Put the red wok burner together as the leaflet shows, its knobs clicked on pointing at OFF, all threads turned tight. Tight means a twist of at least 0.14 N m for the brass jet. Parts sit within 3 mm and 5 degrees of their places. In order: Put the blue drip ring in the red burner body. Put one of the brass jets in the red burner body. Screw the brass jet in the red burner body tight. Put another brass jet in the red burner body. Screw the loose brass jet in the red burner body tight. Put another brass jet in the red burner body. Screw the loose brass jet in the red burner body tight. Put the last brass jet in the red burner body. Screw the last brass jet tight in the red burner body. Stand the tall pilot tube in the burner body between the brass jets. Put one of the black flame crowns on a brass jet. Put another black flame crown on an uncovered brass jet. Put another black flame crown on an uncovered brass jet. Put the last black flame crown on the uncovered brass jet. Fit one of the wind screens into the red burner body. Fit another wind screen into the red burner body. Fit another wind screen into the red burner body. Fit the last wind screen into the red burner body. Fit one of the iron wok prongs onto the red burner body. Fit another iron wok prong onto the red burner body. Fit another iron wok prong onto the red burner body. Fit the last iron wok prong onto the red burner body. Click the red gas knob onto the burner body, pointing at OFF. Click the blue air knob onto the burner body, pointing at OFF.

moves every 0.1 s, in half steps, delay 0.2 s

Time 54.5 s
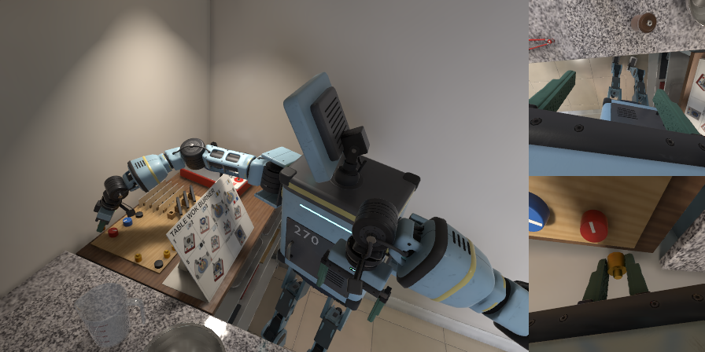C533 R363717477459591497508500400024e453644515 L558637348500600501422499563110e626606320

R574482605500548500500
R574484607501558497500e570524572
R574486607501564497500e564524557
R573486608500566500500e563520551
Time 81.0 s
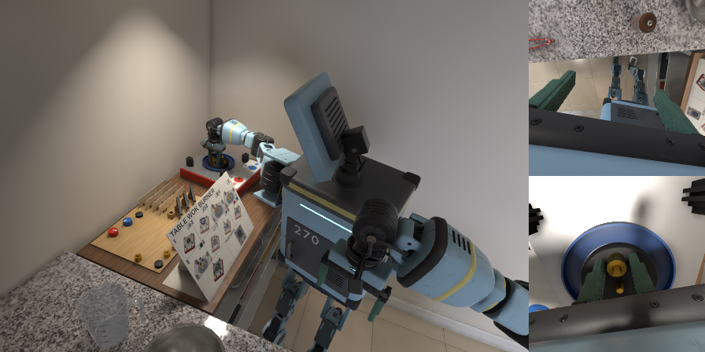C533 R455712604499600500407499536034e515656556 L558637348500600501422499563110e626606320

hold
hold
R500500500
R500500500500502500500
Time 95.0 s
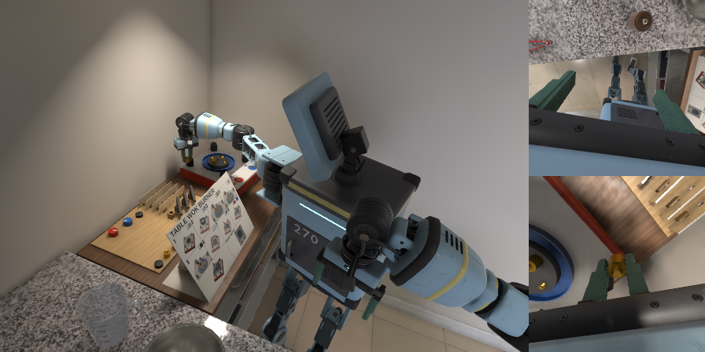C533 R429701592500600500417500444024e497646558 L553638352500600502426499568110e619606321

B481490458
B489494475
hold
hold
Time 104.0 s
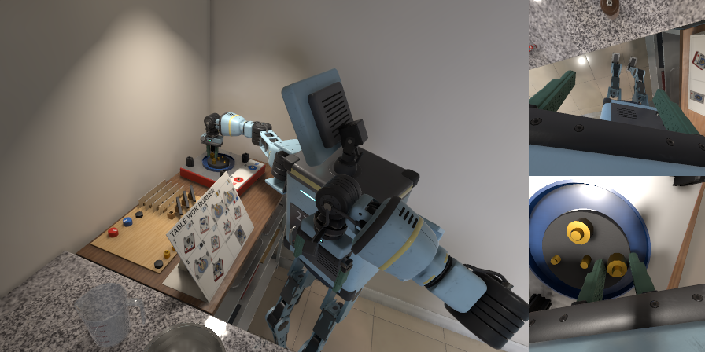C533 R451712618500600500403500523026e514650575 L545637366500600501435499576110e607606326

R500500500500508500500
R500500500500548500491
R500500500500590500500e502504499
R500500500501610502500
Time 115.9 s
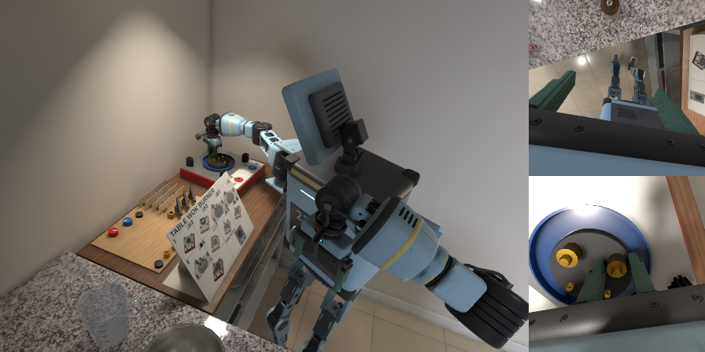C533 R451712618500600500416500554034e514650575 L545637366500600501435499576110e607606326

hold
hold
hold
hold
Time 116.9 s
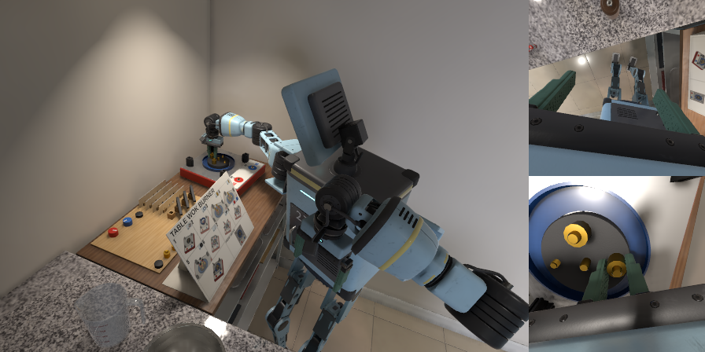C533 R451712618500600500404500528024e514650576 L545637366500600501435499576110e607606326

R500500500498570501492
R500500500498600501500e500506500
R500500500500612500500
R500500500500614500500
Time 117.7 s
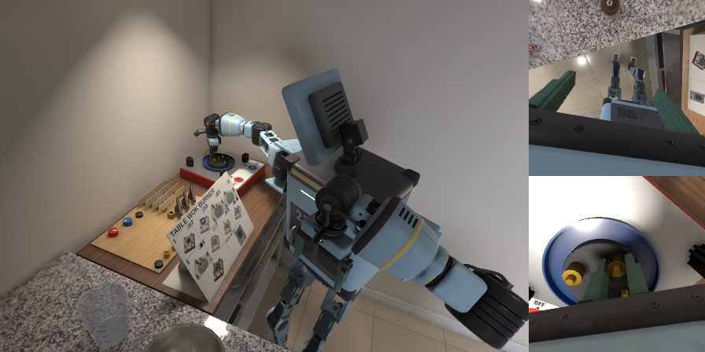C533 R451712618500600500491500600024e514650575 L545637366500600501435499576110e607606325

R498500501501614502500
R498500501501612502500
R499500503500612500500e496504498
R499500503500614500500
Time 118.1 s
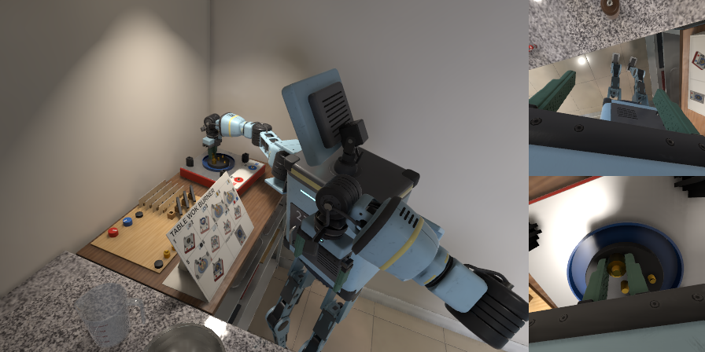C533 R451712618500600500569500572024e514650575 L545637366500600501435499576110e607606326

R499500503501612502500
R499500503501612502500e503504501
R499500503501614502500
R499500503501614502500
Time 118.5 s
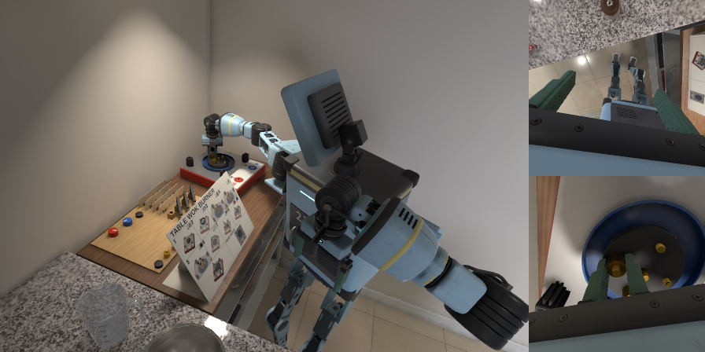C533 R451712618501600500600499496024e514651575 L545637366500600501435499576110e607606326

R501500502501614502500e506504501
R501500502501612502500
R501500502501612502500
R501500502501588502500
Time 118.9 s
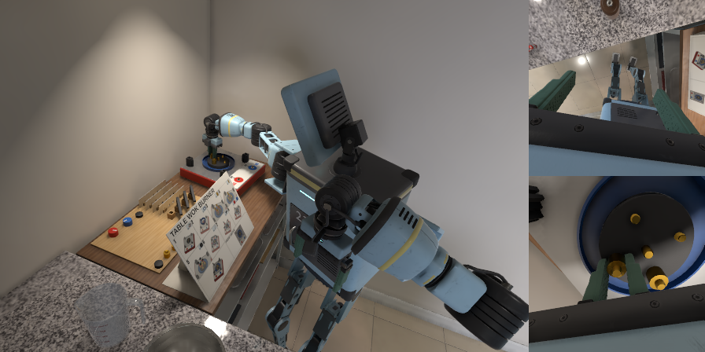C533 R451712618501600500562499422024e514651575 L545637366500600501435499576110e607606326

R501500502501544502500
R498500501500514500500
hold
hold
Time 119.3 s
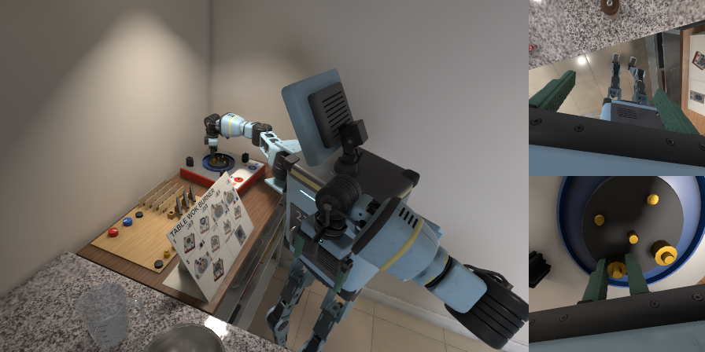C533 R451712618500600500517500401025e514651575 L545637366500600501435499576110e607606326

R498500501501538502500e503508501
R498500501501572502500
R498500501498554501500
R501500502500520500500
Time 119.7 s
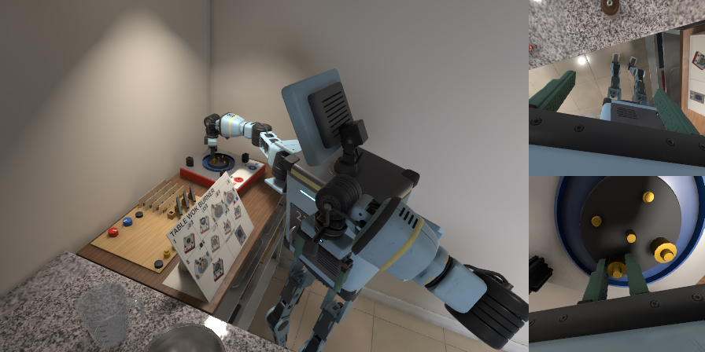C533 R451712618500600500498500400025e514652575 L545637366500600501435499576110e607606326

hold
hold
R501500502500502500514
hold
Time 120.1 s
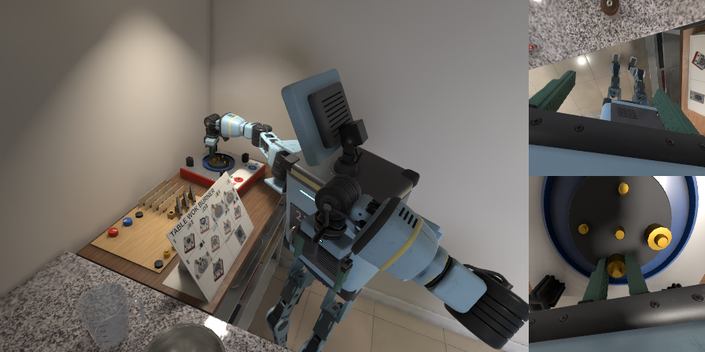C533 R451712618500600500482500402024e514652575 L545637366500600501435499576110e607606326

hold
hold
R499496498
R499476498
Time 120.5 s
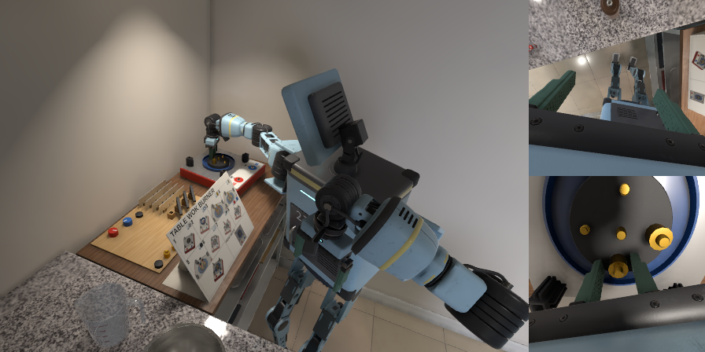C533 R451712618500600500481500402038e514652575 L545637366500600501435499576110e607606326

R500454500
R500448500
R500454493500496500500
R493464461500480500500e518494505
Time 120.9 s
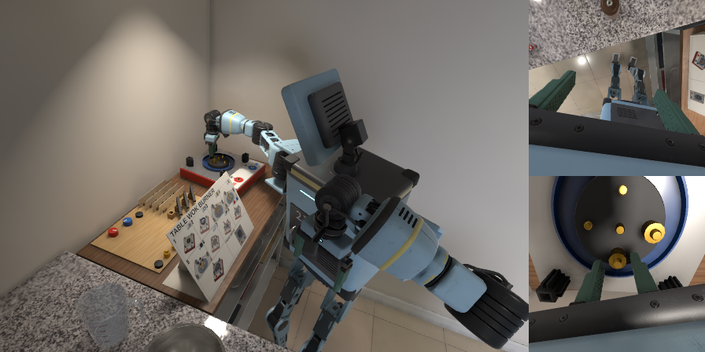C533 R451704618500600500481500402038e515648576 L545637366500600501435499576110e607606326

R490474427500462500500e532502508
R487490398500450500500e536504507
R486506382500442500500e523506506
R484514376499438498500e516508502
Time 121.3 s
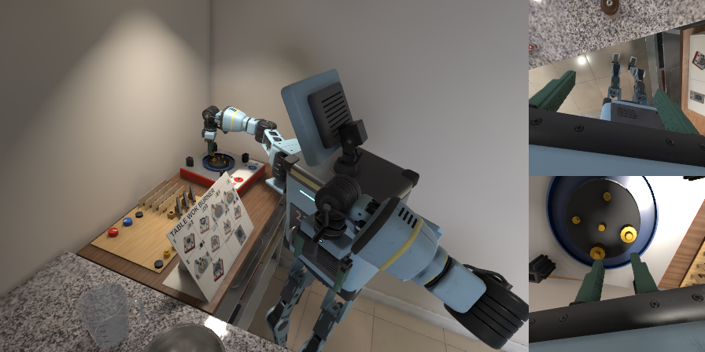C533 R449698604499600500506500400038e521647577 L545637366500600501435499576110e607606326

R484514376499438498500e503506501
R484514376499438498500e492504498
R483516374497438499500e481504496
R483514374498438501500e471502493
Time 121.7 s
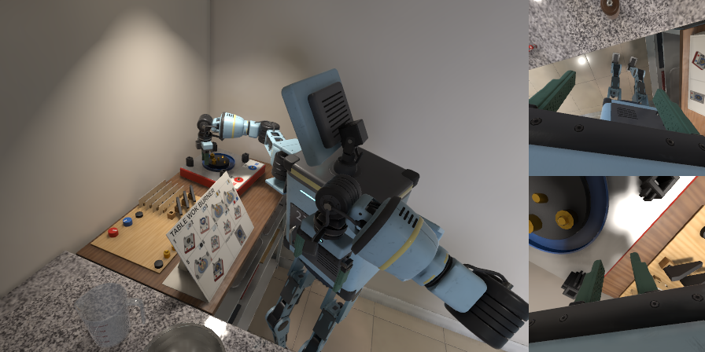C533 R445701577500600501551501414038e522648577 L545637366500600501435499576110e607606326

R483514374500438500500e463500491
R484514376499438498500e451498487
R484512376497440499500e447496485
R485514377498440501500e437498477
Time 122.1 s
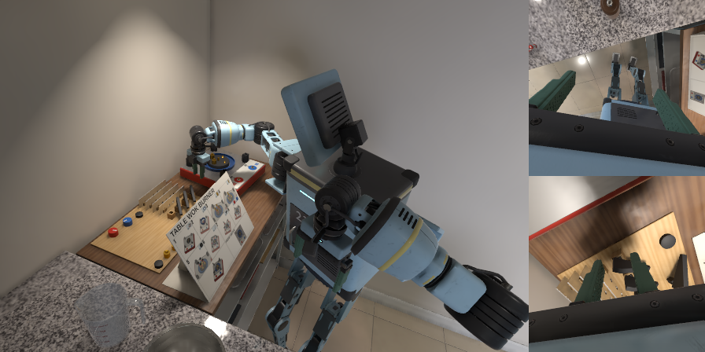C533 R442704550500600501585500447038e513648575 L545637366500600501435499576110e607606326

R484514376500438500500
R484512376500438500500
R485514377499440498500
R484514376499440498500
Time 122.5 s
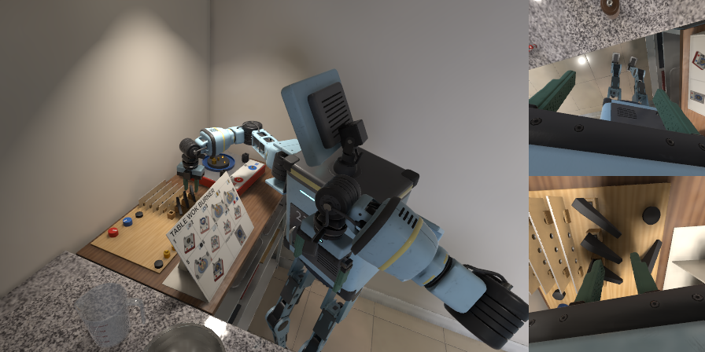C533 R438707522500600500600500491038e498647569 L545637366500600501435499576110e607606326

R483512374498438501500
R484512376498438501500
R485514377498438501500
R485514377500440500500
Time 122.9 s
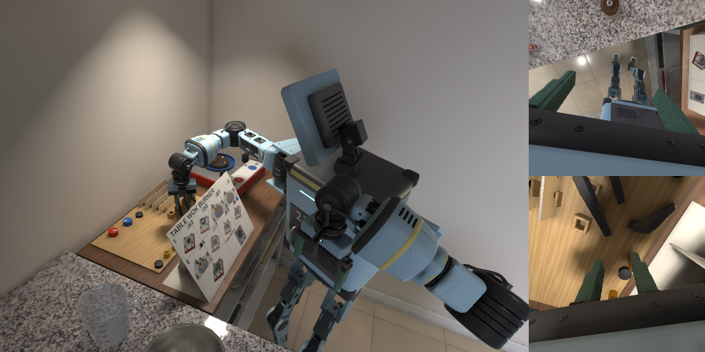C533 R434710495500600500593500538038e479645556 L545637366500600501435499576110e607606326

R485512377500440500500e429492408
R485512380498442501500e438490404
R486512389498446501500
R490526413500456500500
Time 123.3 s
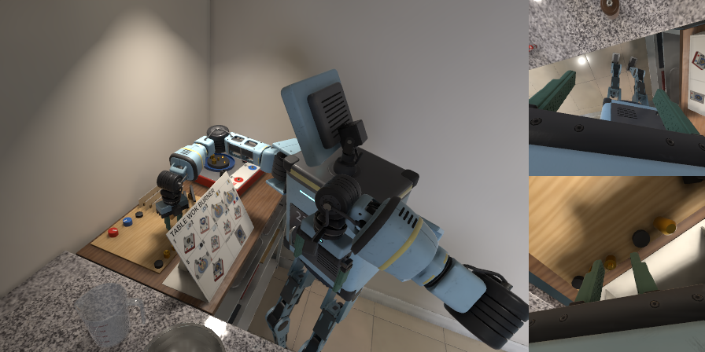C533 R431713468500600500566500575038e464644536 L545637366500600501435499576110e606606325

R493538442500470500500
R495524472498486501500
R499506491498496501500
hold
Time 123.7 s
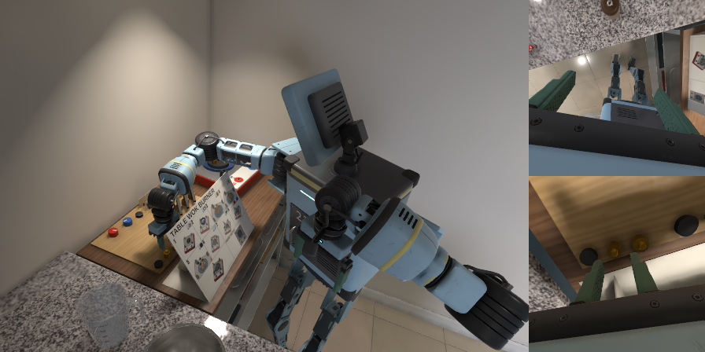C533 R429719454500600500546500589038e458645523 L545637366500600501435499576110e607606326

hold
hold
hold
R498522501
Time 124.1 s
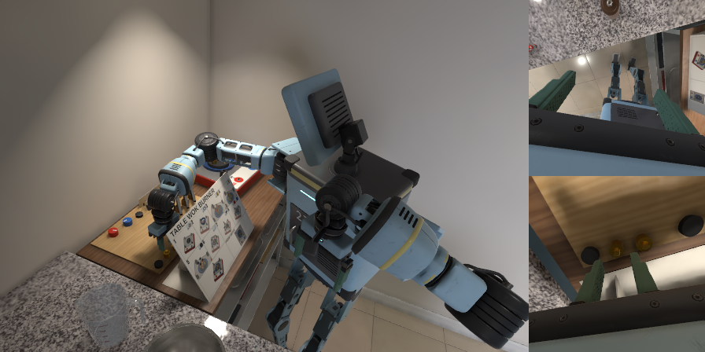C533 R429719454500600500546500589038e458645523 L545637366500600501435499576110e607606326

R498542501
R498548501
R498544501
R500538500
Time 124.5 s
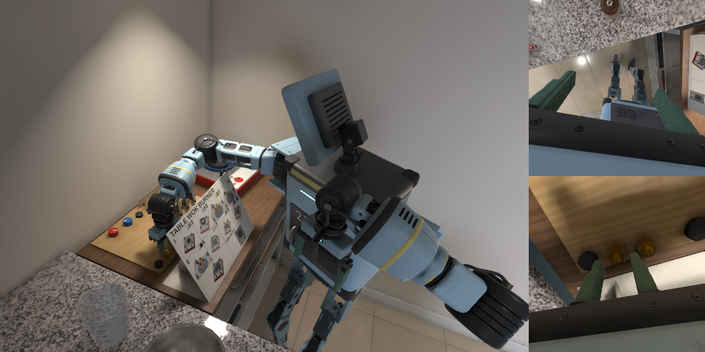C533 R429726454500600500546500589038e458648521 L545637366500600501435499576110e607606326

R500530500
R500516500
hold
hold
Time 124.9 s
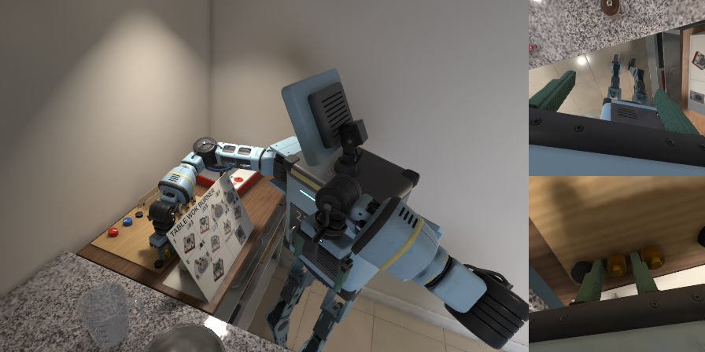C533 R429732455500600500546500589038e457650520 L545637366500600501435499576110e607606326

R500500500500500500479
hold
hold
hold
R500496500
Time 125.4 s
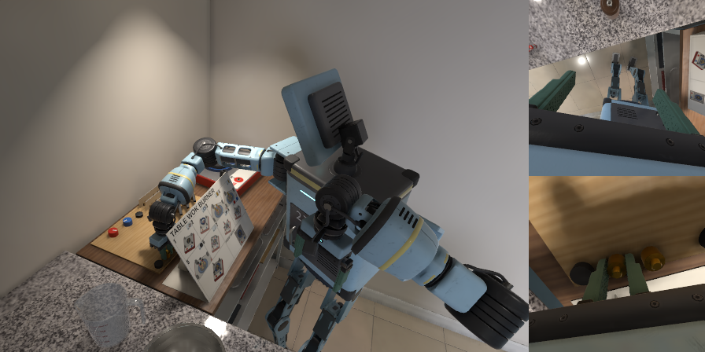C533 R429732455500600500546500589024e457650520 L545637366500600501435499576110e607606326

R500476500500500500492
R499452503500498500500
R504430517500486500500e508470526
R510422539502470499500
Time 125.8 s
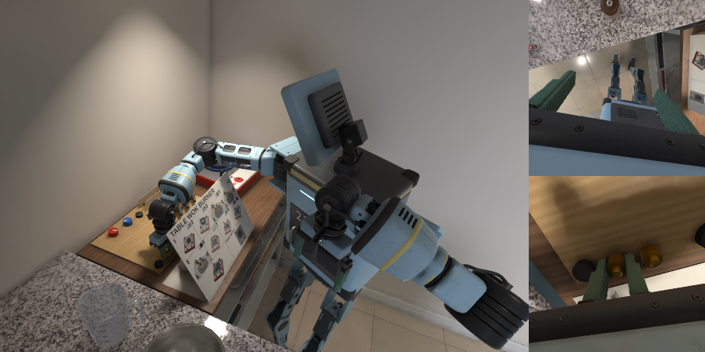C533 R428727455500600500546500589024e458648522 L545637366500600501435499576110e607606326

R514436575502458499500
R521460606500452500500
R525476620500450500500
R526484622500448500500
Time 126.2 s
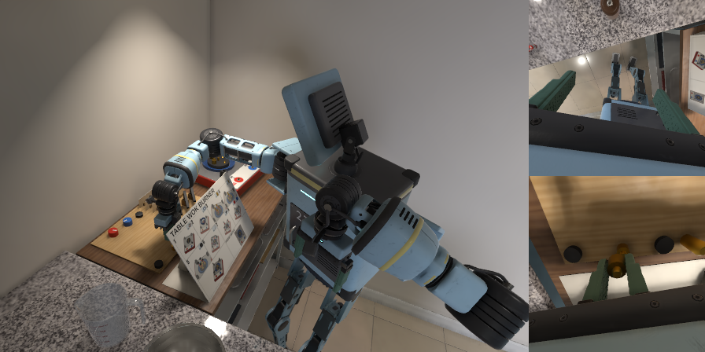C533 R432714470500600500518500598024e465644537 L545637366500600501435499576110e607606326

R524486621500448500500
R524488621502450499500
R525488620502450499500e587512576
R526488622500450500500
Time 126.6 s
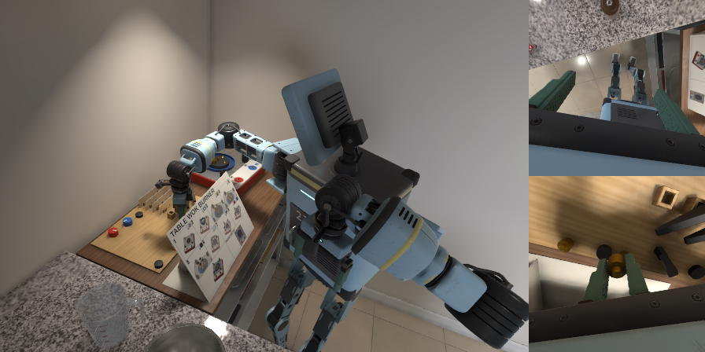C533 R438710497500600500480500598024e482645558 L545637366500600501435499576110e607606326

R526488622500448500500
R525488620503448501500
R524488621503448501500e589508539
R524488621502448499500e586510531
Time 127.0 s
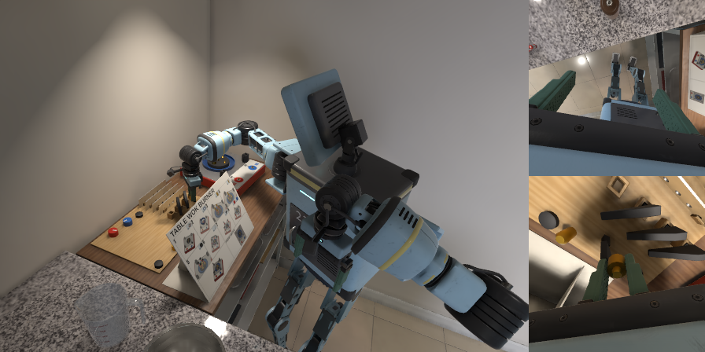C533 R444708523500600500444500583024e503647571 L545637366500600501435499576110e607606326

R525488620500450500500e582506525
R525488623500450500500e575500519
R525486623502448499500e565496514
R525488623503448501500e556496508
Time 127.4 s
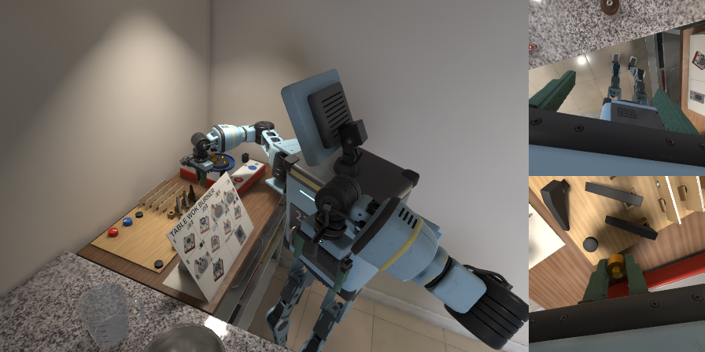C533 R449705550500600499417500556024e521648577 L545637366500600501435499576110e607605326

R524488621501448502500e549496505
R525488620502448499500e538494503
R526488622502448499500e526494502
R525488620503448501500e517494501
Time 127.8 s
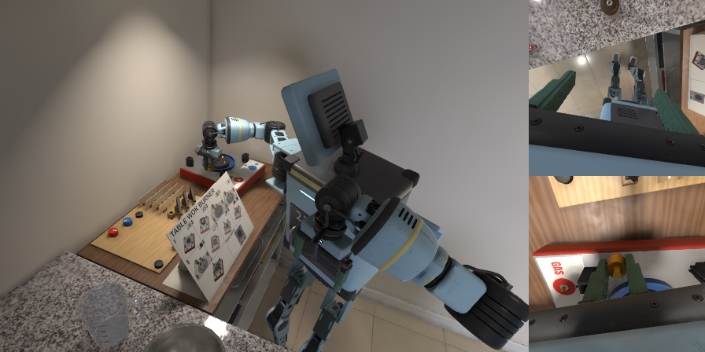C533 R455702577500600500402500521024e531647579 L545637366500600501435499576110e607606326

R525488620503448501500e507492500
R524488621502448499500e496492501
R523490617500450500500e483492499
R520498609500454500500e474494498
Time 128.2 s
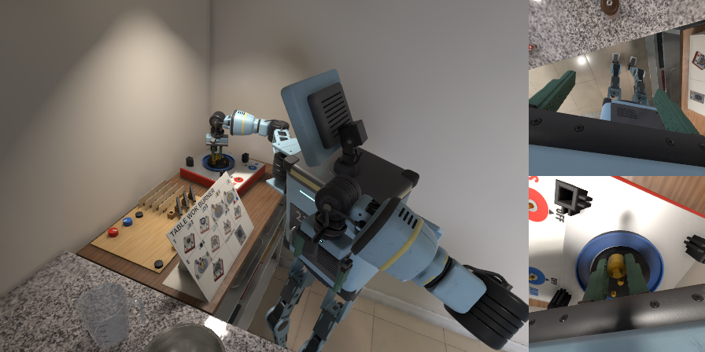C533 R461700604500600500402500482024e533646579 L545637366500600501435499576110e607606326

R516520581503464501500e474506498
R509540549503474501500
R503532522502486499500
hold
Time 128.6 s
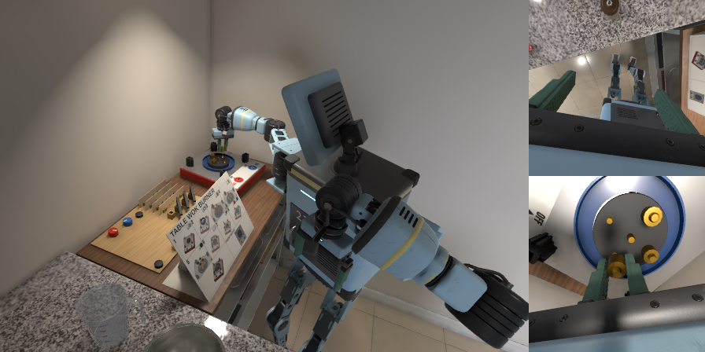C533 R465704622500600500410500456024e528647578 L545637366500600501435499576110e607606326

hold
hold
R500510500
R500522500
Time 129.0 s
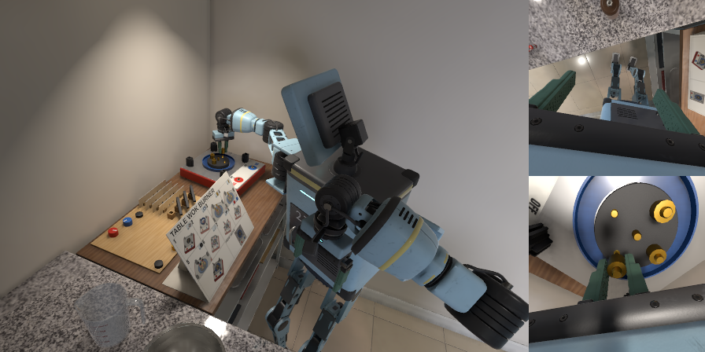C533 R465705622500600500411500454024e527647578 L545637366500600501435499576110e607606326

R499524498
R499522498
R500518500
R500514500501506502500
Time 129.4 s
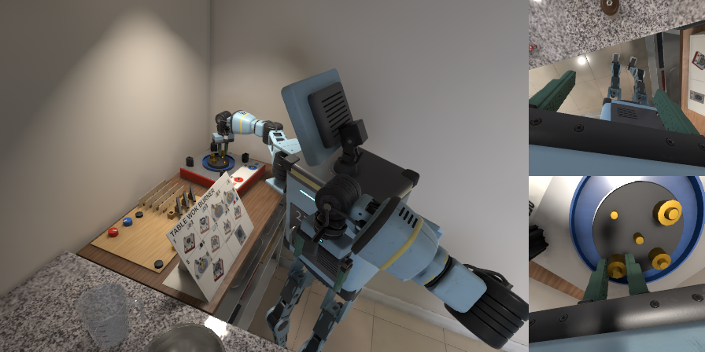C533 R465710622500600500411500454024e527649578 L545637366500600501435499576110e607606326

R500508500501546502500
R500504500500588500500e502508499
R500504500500608500500
R499504498498612501500
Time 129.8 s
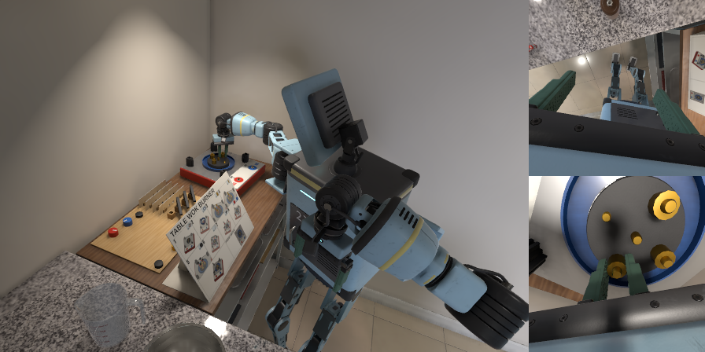C533 R465712622500600500401500486024e527650578 L545637366500600501435499576110e607606326

R499504498498612501500e499506498
R500504500498612501500
R500502500498612501500
R498502501501612502500e500506500
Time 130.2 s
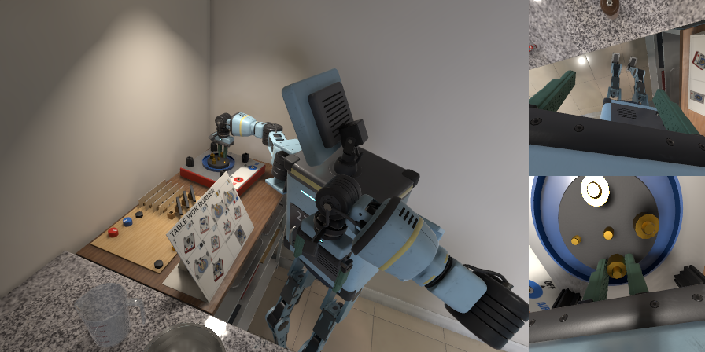C533 R465712622500600500424500564024e527651578 L545638366500600501435499576110e607606325

R498502501501612502500
R498502501499610503500
R498502501501612502500e500508500
R498502501500612500500
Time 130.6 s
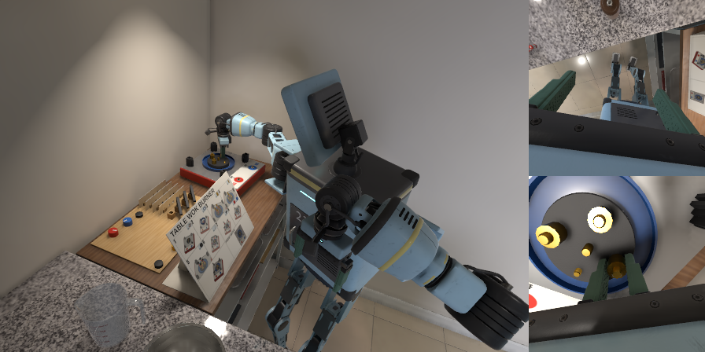C533 R465712623500600500497500600024e527651578 L545637366500600501435499576110e607606325

R498502501500612500500
R498502501501610502500e503506501
R500502500501610502500
R501502502499610503500
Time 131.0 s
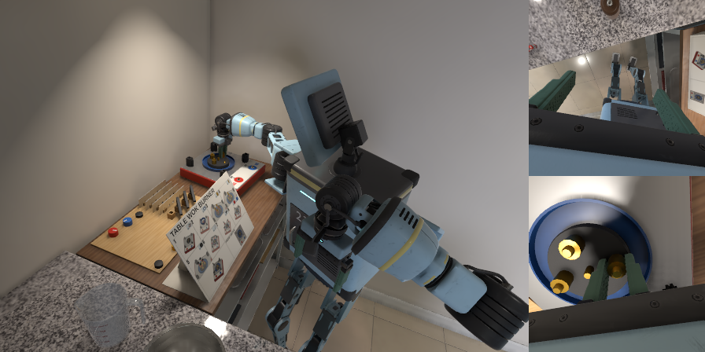C533 R465712623501600500573500569024e526652578 L545637366500600501435499576110e607606326

R501502502498610501500e497508499
R501500502500610500500
R500500500501612502500
R500500500499612503500e503510501
